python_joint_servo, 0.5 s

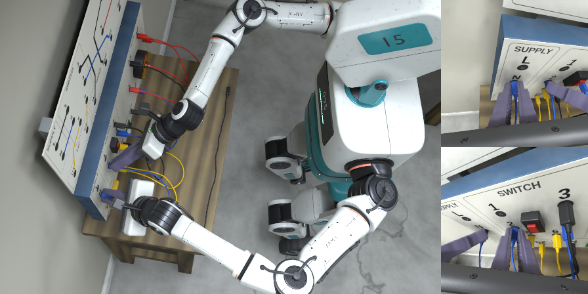R joints 105 -3 -107 66 -113 50 -75, 677 124 214, 71 27 -65, -14 -85 -51, 12. L joints 106 45 -107 79 -78 43 -151, 695 211 215, 60 -37 -71, -17 -92 34, 12. Torso joints 326. Camera 502 537 1464, -7 -35 -93, -100 1 7
right.servo_j([1.831, -0.049, -1.863, 1.151, -1.966, 0.872, -1.301])
right.gripper.move(0.012)
left.servo_j([1.852, 0.790, -1.860, 1.376, -1.357, 0.747, -2.638])
left.gripper.move(0.012)
torso.move(0.326)

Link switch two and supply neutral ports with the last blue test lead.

right.servo_j([1.826, -0.048, -1.855, 1.135, -1.943, 0.867, -1.334])
right.gripper.move(0.027)
left.servo_j([1.853, 0.784, -1.860, 1.370, -1.360, 0.753, -2.637])
left.gripper.move(0.027)
